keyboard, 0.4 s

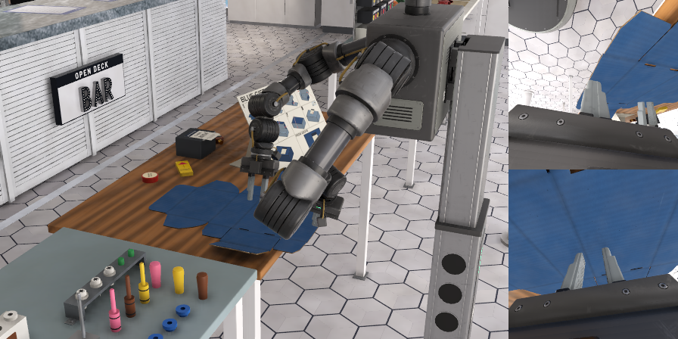R -1 876 1874, -12 94 -32, 92 -1 -39, 30. L 168 859 1676, -7 85 52, -94 -23 26, 0. Base. Camera 924, 0 39 92, 100 1 0

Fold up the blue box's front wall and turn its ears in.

R> f22 L> a1 f36
